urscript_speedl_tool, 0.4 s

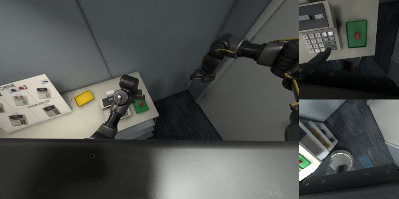R 316 613 442, 0 100 0, 100 0 -1, 110. L -99 659 333, 0 100 0, 100 0 3, 109. Camera 1603, 0 88 48, 100 0 0

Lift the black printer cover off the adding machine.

speedl(in_tool([0.000, 0.000, 0.000, 0.00, 0.00, 0.00]), a=5) # right
rq_move(0) # right
speedl(in_tool([0.036, -0.082, 0.004, 0.00, 0.00, -0.96]), a=5) # left
rq_move(51) # left
